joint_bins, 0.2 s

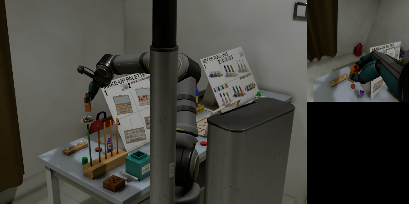R joints 58 35 66 89 -61 38 84, 626 -83 246, 36 34 -87, 69 -73 0, 16, tips 13 24 105, 19 51 106, 3 53 105. Torso joints 475. Base. Camera -584 636 739, 71 -61 -34, -65 -76 0

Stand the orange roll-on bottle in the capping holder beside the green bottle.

128 128 128 128 128 128 128 4 128 128 128 128 128 128 128 128 128 128 127 114 129
